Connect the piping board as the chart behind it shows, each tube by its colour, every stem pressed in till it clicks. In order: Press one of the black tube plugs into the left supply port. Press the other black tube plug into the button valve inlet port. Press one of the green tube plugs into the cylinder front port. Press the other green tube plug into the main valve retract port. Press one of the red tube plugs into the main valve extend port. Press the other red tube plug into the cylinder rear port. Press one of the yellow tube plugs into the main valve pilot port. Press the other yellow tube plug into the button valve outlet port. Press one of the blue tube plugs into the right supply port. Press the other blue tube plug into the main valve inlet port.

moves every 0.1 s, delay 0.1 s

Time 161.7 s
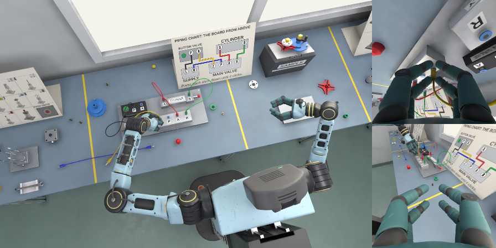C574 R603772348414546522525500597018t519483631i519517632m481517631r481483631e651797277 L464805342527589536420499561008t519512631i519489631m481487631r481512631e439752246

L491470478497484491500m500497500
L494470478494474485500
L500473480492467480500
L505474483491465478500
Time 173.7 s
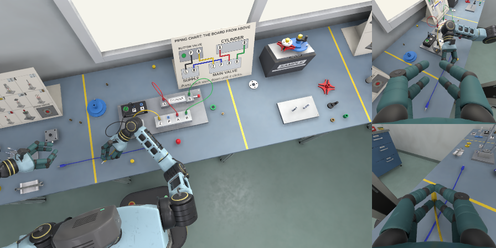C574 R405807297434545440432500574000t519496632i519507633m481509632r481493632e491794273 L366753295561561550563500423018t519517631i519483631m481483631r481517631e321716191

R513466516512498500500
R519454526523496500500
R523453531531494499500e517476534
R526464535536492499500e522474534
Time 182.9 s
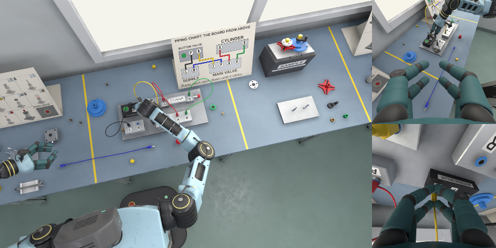C574 R446805362475589539416500446000t519496632i519507633m481508632r481493631e518771294 L366753294561561550563500423018t519517631i519483631m481483631r481517631e321716192

R500497499t500491499i500505498m500505499r500495500 L530519508501504499500
R501495497t500488499i500510499m500509499r500491500 L535520507501505498500
R507484489m500509500r500491500 L536520506502505498500
R514471479t500494500m500506500 L535520505502505498500
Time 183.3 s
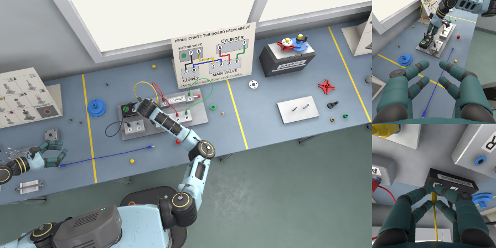C574 R446804362475589539416500446010t519487631i519513631m481514631r481487631e520771294 L377760297564560547560499420018t519517631i519483631m481483631r481517631e318724199

R522462468499502501500m500502500r500497500 L532518505502504499500
R526461461496506504500 L531518505501504499500
R524469460490515511500 L531517505501504499500
R520479464485523517500 L532519506501505498500
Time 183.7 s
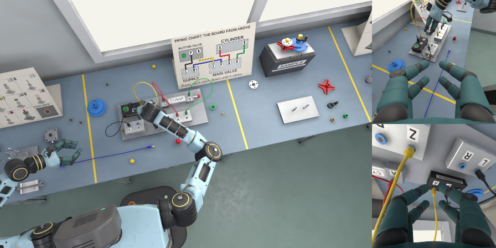C574 R452793352474588539414497449018t519483631i519517631m481517631r481482631e528769292 L387766299568558545555500417018t519517631i519483631m481483631r481517631e315735206

R516487469480529520500r500501500 L535521507502506498500
R514490472478530519500 L538523508502507498500
R514491475477531518500 L541524508502507498500
R514491477476531517500 L542525507502507498500
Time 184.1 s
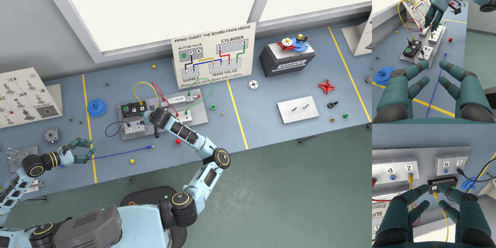C574 R459786340464589529407467486018t519483631i519517631m481517631r481483631e536771284 L401774302573555540548500412018t519517631i519483631m481483631r481517631e319758219

R516492480475532516500 L542525507502507497500
R518493482474533516500 L541525507501508497500
R521495486473533515500 L542526508501508497500
R523497489473533514500 L543527508501508498500
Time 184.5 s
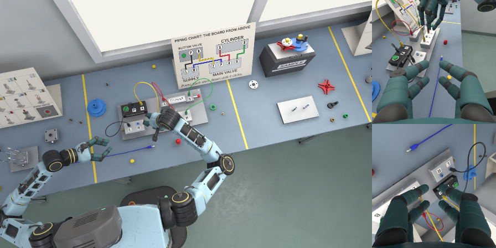C574 R464783332455587518420451534018t519483631i519517631m481517631r481483631e541773279 L416783305579552533539499408018t519517631i519483631m481483631r481517631e327771229

R525499492473533513500e511507480 L543527508502507498500
R527500493473533514500 L542526508502507497500
R530501493474532514500 L541525508501506497500
R532502493475532515500 L540526508501506498500
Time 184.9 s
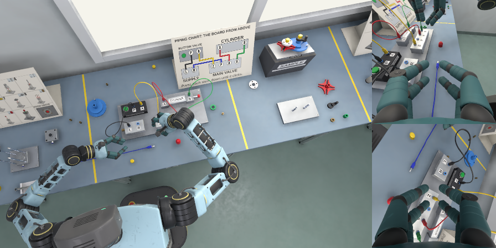C574 R473783330445583511451458577018t519483631i519517631m481517631r481483631e546775270 L432792308583549527531500405018t519517631i519483631m481483631r481517631e337780238

R535502493476531516500 L538527507501506498500
R537503493477530518500 L535529507501505498500
R539504492479529518500e500519459 L528530505500504498500
R540505491481527518500 L521530504
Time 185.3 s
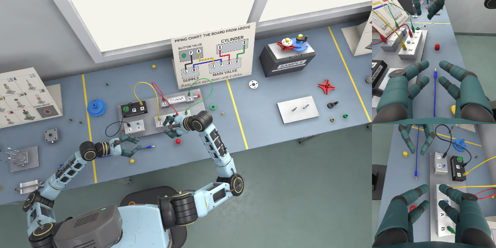C574 R484783328434574510487475596018t519483631i519517631m481517631r481483631e549778260 L444801311586546521524500403018t519517631i519483631m481483631r481517631e346785243

R538505490484523517500 L514529502500501500500
R535505490488519515500 L508525502
R523503493492512509500 L504517500501500500500
hold
